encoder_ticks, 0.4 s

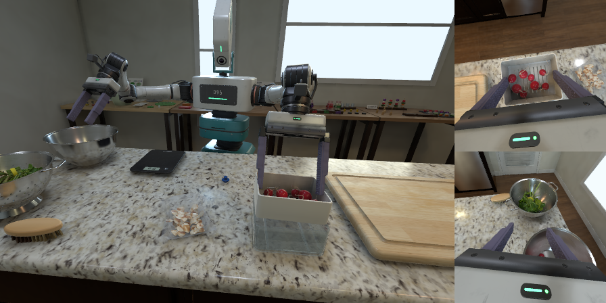R joints 87 48 -59 92 56 -87 -138, 657 -313 212, 70 -8 -71, -12 -99 0, 89. L joints 105 32 -101 36 94 -71 -161, 734 406 141, 47 7 -88, 24 -97 5, 123. Torso joints 342. Base. Camera 1171 401 391, -88 -29 -38, -33 95 2
3035,2591,1379,3098,2683,1061,483,89,3244,2409,895,2460,3115,1245,218,123,342,0,0,2048

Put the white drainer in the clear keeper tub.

3036,2591,1379,3098,2683,1059,482,89,3254,2422,848,2490,3146,1268,233,128,341,0,0,2048
